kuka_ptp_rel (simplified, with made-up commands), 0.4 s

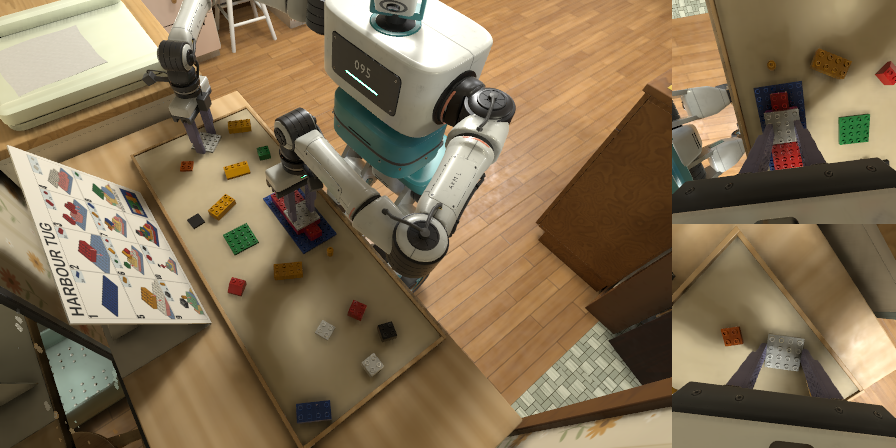R joints 99 69 -105 113 -90 82 -83, 406 -330 26, 0 0 -100, -79 -61 0, 63. L joints 85 24 -83 115 -93 96 -3, 355 48 60, 1 0 -100, 100 -8 1, 38. Torso joints 265. Base. Camera 638 488 816, -36 -40 -84, -77 64 2

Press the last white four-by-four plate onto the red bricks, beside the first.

R: PTP_REL {A1 0.15, A2 0.45, A3 0.06, A4 0.62, A5 -0.14, A6 0.07, A7 0.19}
R: GRIP(52.8)
L: PTP_REL {A1 2.05, A2 -0.25, A3 1.97, A4 0.18, A5 2.71, A6 1.78, A7 0.50}
L: GRIP(37.8)
